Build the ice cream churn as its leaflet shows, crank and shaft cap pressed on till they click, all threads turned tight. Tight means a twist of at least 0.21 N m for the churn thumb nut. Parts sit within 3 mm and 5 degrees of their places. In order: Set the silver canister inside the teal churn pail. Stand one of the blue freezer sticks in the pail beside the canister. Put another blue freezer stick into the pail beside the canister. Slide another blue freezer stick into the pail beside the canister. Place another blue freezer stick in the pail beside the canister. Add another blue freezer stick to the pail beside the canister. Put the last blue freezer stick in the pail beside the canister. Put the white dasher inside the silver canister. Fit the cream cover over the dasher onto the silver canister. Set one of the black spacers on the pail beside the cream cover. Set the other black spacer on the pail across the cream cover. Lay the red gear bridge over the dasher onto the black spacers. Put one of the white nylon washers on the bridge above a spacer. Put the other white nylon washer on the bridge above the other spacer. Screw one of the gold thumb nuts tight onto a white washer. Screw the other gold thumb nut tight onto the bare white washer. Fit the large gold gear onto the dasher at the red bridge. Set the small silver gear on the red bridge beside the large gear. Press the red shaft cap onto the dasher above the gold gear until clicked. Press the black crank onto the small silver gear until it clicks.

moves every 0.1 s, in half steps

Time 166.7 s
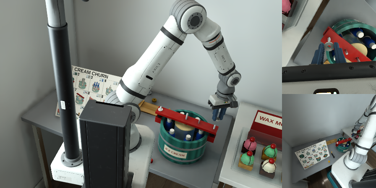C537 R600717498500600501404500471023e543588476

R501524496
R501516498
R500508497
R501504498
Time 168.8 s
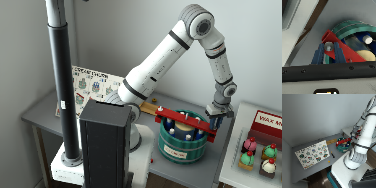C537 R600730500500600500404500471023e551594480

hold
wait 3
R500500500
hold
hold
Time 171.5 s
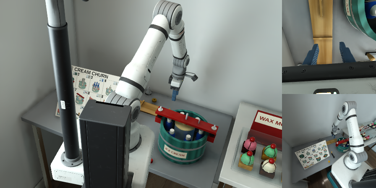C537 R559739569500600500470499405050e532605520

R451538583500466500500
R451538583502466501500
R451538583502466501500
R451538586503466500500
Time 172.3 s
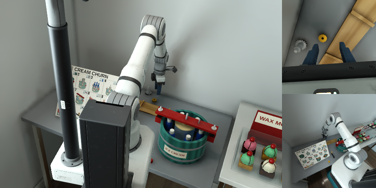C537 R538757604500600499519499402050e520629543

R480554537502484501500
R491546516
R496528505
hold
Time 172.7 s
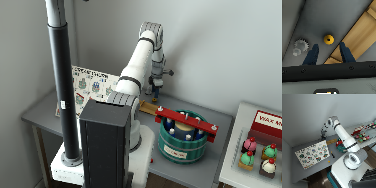C537 R536766608500600500524500403050e519639548

hold
hold
R501516498
R501534498
R501542498
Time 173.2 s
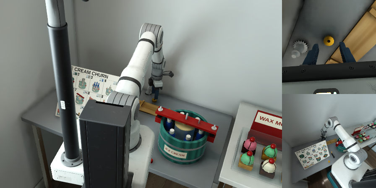C537 R536769608500600500523500403050e520641548

R501540498
R501536498
R502530501
R500518500
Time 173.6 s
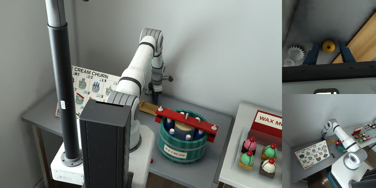C537 R537777608500600500523500403050e520648550

hold
hold
R500498500500500500473
hold
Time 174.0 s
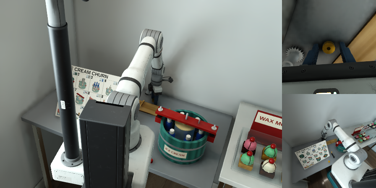C537 R537778608500600500523500403050e520648550

hold
hold
hold
hold
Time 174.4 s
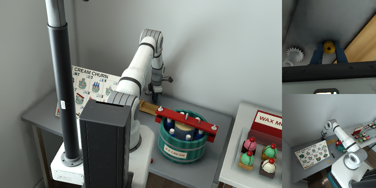C537 R537778608500600500523500403028e520648550

hold
hold
R500472497
R502442494
R509416484500498500500
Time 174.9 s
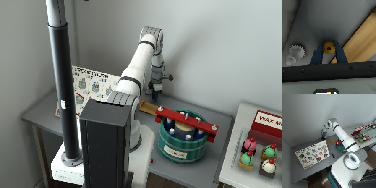C537 R537772607500600500523500403028e520643549

R517408470500494500500
R530416453500482500500
R539430434500470500500
R545446422500464500500
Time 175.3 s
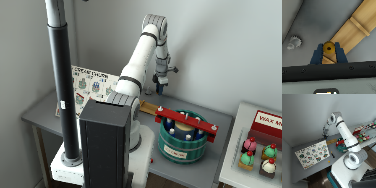C537 R543755598500600501536501407028e523625540

R550454415498464499500
R553458412498466499500
R553458412497466500500
R551458414499466502500
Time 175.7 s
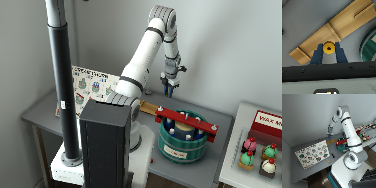C537 R554745579500600500559500419028e529613529

R551460414500466500500
R551460411498466499500
R551458411498464499500
R551458414500464500500
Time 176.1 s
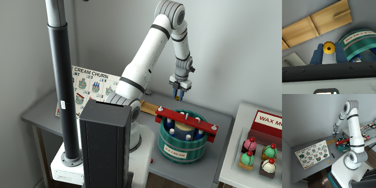C537 R565737560500600500578500437028e534602516

R551460414500466500500
R553460412498466499500
R551458414498466499500
R551458414498466499500
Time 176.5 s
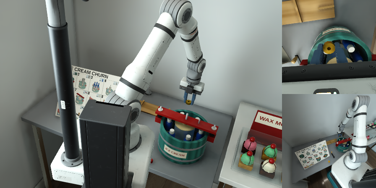C537 R576728541500600501591500459028e537595502

R553460412500466500500
R553460412500464500500
R551460414498464499500
R551458414498466499500
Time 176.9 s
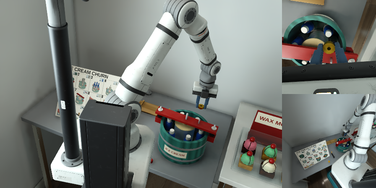C537 R587719522500600501599500484028e539589488

R551460414498466499500
R548474418499466502500
R542490429499468502500
R528510456498480499500
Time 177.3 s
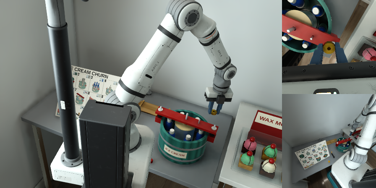C537 R598714505499600501600501508028e541587479

R513524480
R502524494
R501516498
R501508498
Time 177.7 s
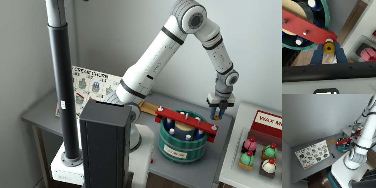C537 R599718502500600500599500511028e544589478

R501504498
hold
hold
hold
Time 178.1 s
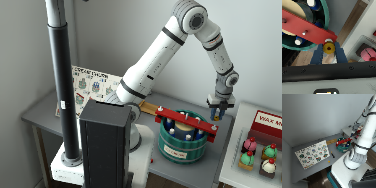C537 R599719502500600500599500511028e544589479

R499512492
R499524484
R500526487
R502520494
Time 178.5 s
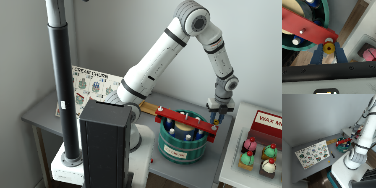C537 R599723500500600500599500511028e547591478

R500516500
R500512500
R500508500
hold
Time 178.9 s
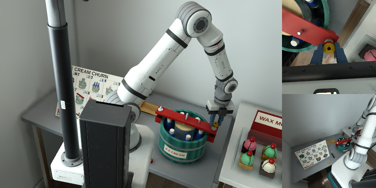C537 R600726500500600500599500511028e548592479

hold
hold
R500498500500484500500
R500500500500470500500
R500508500500478500500
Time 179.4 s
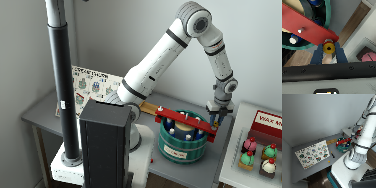C537 R600725500500600500598500522028e548592479

R498516499500500500500
R500512500500542500500
R500504500500582500500
R500500500500602500500
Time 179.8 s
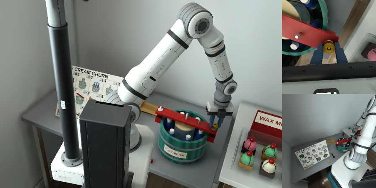C537 R600728500500600500600500495028e550593480

R500500500500606500500
R498500499500606500500
R498500499500606500500
R498500499500606500500
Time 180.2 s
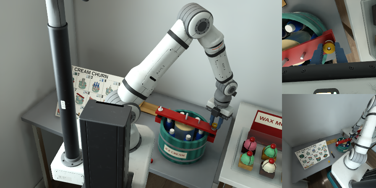C537 R600728500500600500567500426028e550593480

R497500500500606500500
R497500500500606500500
R497500500500606500500
R497500500500606500500
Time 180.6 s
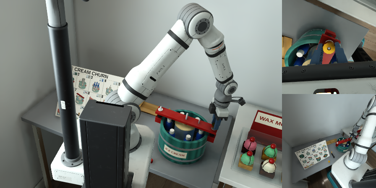C537 R600728500500600500495500400028e550593480

R497500500500604500500
R499500502500604500500
R499500502500606500500
R499500502500606500500
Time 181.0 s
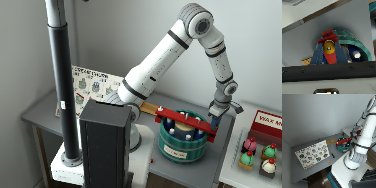C537 R600728499500600500426500433028e550593479

R499500502500606500500
R499500502500606500500
R499500502500606500500
R499500502500606500500
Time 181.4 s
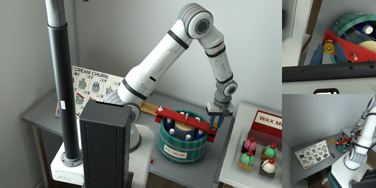C537 R600728499500600500400500505028e550593479

R499500502500606500500
R499500502500606500500
R499500502500598500510
R499500502500562500509
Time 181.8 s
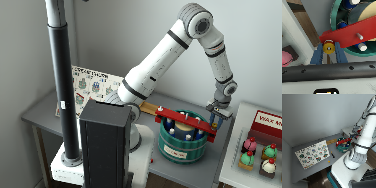C537 R599728500500600500431500573029e550593479

hold
hold
R500500500500492500500
R500500500500456500500
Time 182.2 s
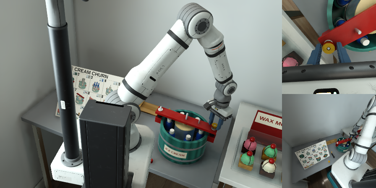C537 R599728500500600500437500578037e550593480

R500500500500418500500
R500500500500398500500
R500500500500394500500
R500500500500394500500
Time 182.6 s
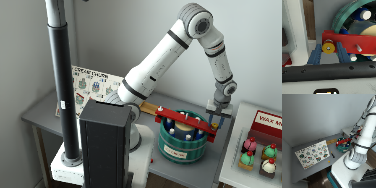C537 R599728500500600500402500520037e550593480

R500500500500394500500
R500500500500394500500
R500500500500394500500
R500500500500394500500
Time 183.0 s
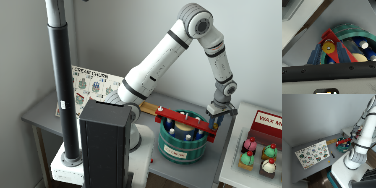C537 R599728500500600500416500445037e550593480

R500498500500396500500
R500498500500396500500
R500500500500394500500
R501500498500394500500
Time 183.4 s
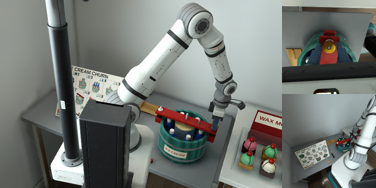C537 R599728500500600500479500402037e550593480

R501500498500394500500
R500500500500394500500
R500500500500394500500
R500500500500394500500
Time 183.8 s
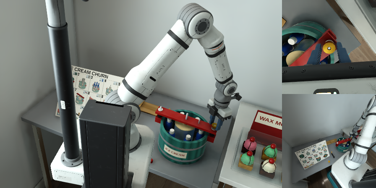C537 R599728500500600500555500416037e550593480

R500500500500394500500
R500500500500394500500
R500498500500394500500
R500498500500394500500
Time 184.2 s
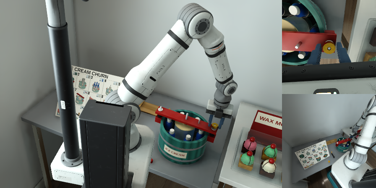C537 R599728500500600500598500480037e550593480

R500500500500394500500
R500500500500394500500
R500500500500396500500
R500500500500396500500
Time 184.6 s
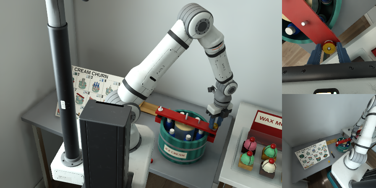C537 R599728500500600500584500554037e550593480

R500500500500394500500
R500500500500394500500
R500500500501402498500
R500500500501438498500
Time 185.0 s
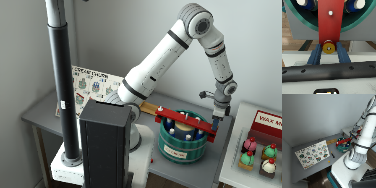C537 R599728500500600500523500597037e550593480

R500498500500476500500
hold
R500500500500500500486
hold
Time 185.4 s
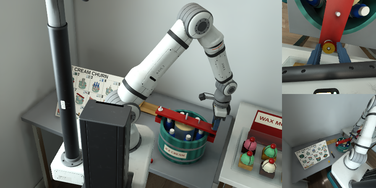C537 R600728500500600500512500599034e550593480

hold
hold
hold
hold
R500500500500544500500
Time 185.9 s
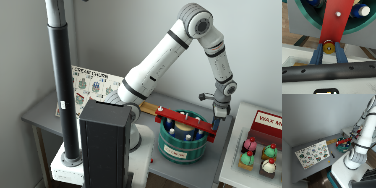C537 R599728500500600500512500599028e550593480

R500500500500588500500
R500500500500606500500
R500500500500606500500
R500500500500606500500
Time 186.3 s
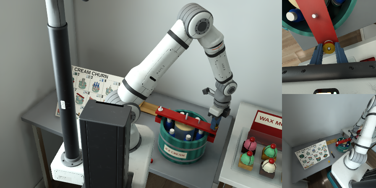C537 R599728500500600500574500567028e550593480

R500500500500606500500
R500500500500606500500
R500500500500606500500
R500500500500606500500
